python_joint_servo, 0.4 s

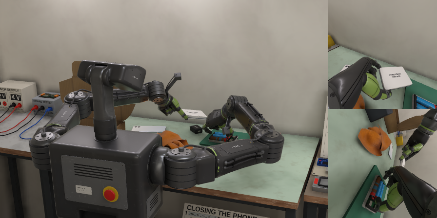R joints 87 42 -79 78 97 -50 -64, 647 -170 841, 57 -5 -82, 9 100 1, 38, tips 15 10 115, 15 84 116, 6 43 74, -10 40 66, -22 39 59. L joints 98 15 -90 75 51 -68 120, 681 -5 901, 39 -51 -77, -79 -62 0, 46, tips 14 -5 124, 15 -88 125, 6 -45 63, -10 -43 56, -22 -42 51. Torso joints 221. Base. Camera -1187 -653 1607, 88 34 -33, 35 -94 -3
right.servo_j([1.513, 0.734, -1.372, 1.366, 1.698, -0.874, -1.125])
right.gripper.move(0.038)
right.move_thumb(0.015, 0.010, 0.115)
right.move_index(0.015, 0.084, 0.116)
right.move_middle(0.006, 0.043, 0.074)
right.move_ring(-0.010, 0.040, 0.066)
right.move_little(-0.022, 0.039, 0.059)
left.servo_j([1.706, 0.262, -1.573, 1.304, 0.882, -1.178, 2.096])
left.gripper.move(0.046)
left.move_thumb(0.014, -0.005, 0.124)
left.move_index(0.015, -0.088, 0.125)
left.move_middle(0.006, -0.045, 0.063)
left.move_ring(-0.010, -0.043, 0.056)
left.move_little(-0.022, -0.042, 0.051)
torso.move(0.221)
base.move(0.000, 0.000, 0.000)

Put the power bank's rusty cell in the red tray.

right.servo_j([1.488, 0.737, -1.368, 1.368, 1.704, -0.864, -1.158])
right.gripper.move(0.039)
right.move_index(0.015, 0.083, 0.116)
right.move_little(-0.021, 0.039, 0.060)
left.gripper.move(0.031)
left.move_thumb(0.017, -0.034, 0.121)
left.move_index(0.017, -0.062, 0.123)
left.move_little(-0.021, -0.042, 0.051)
